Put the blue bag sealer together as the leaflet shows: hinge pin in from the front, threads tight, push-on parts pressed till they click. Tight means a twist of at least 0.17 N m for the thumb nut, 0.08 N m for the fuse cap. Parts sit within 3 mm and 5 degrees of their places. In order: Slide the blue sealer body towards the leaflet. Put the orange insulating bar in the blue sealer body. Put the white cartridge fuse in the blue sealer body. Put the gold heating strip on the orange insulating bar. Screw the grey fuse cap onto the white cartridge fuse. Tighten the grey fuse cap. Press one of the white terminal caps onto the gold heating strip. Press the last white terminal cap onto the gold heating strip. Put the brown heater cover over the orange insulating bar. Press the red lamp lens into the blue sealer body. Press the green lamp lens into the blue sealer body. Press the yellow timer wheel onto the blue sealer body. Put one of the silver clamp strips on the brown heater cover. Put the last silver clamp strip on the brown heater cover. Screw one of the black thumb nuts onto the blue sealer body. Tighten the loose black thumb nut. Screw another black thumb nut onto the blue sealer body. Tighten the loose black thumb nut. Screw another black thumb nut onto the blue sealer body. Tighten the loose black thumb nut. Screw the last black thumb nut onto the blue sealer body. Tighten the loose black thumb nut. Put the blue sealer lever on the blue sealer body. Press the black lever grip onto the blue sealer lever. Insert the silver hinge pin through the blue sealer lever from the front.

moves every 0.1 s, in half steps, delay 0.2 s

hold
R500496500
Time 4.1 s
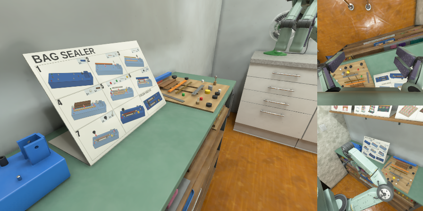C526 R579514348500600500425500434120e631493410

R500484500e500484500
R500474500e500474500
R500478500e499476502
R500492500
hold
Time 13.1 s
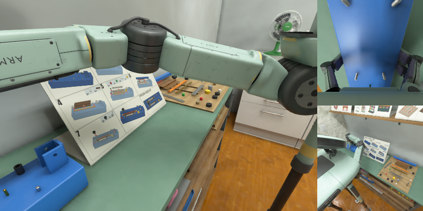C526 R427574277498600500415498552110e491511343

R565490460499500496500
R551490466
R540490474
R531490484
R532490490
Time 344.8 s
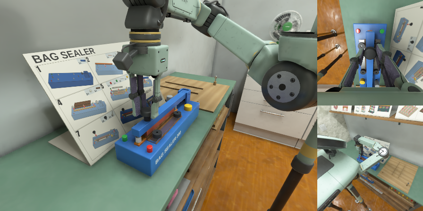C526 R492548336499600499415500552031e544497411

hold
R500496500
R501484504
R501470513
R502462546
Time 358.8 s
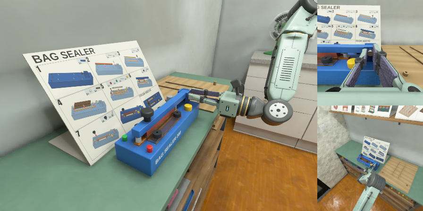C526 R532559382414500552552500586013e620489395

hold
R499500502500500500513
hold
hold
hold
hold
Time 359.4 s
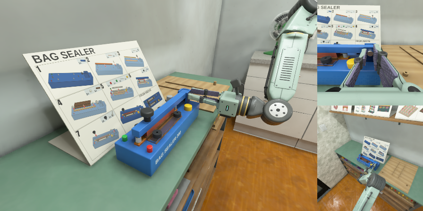C526 R532559382414500552552500586023e621489396

hold
R505500495
R518500486
R533500480e500504506
R542498474e503508513
R547488472500500500540e509506519
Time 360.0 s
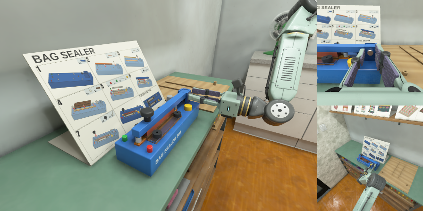C526 R534559380414500552552500586026e621489396

R548468470499500502540e518502526
R548446470501500502540e529500537
R540432474502500501537e535502545
R533434480e535506545
R523448486e525504530
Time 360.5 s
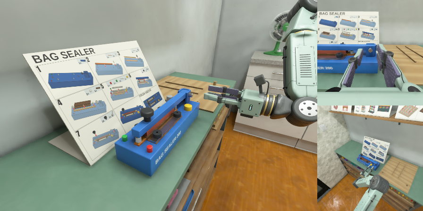C526 R547551373414500552552500586045e627490404

R515468492
R505486497
hold
hold
hold
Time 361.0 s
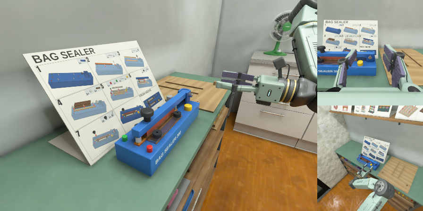C526 R551541370414500552552500586070e630490408

hold
hold
hold
hold
hold
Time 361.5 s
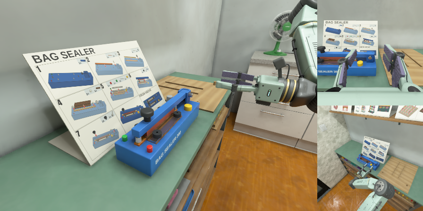C526 R551541370414500552552500586070e630490408

hold
hold
hold
hold
hold
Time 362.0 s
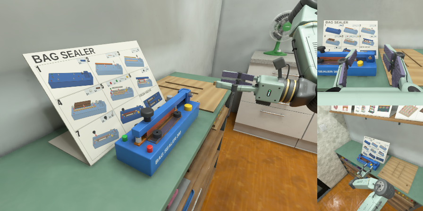C526 R551541370414499552552500586070e630490408

done
